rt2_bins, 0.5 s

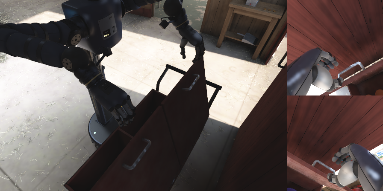R 590 -442 1374, 23 0 -97, 97 1 23, 33, tips 15 23 124, 21 71 125, 4 71 126, -12 72 122, -28 74 109. L 627 -29 1364, 6 0 -100, -100 0 -6, 33, tips 15 -23 124, 21 -71 125, 4 -71 125, -12 -72 122, -28 -74 109. Camera 839 -697 1858, -38 55 -74, 82 57 0

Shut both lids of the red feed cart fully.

0 176 118 80 129 116 128 165 128 128 128 128 128 128 128 128 128 128 128 128 128 128 128 157 130 87 128 126 128 166 128 128 128 128 128 128 128 128 128 128 128 128 128 128 128
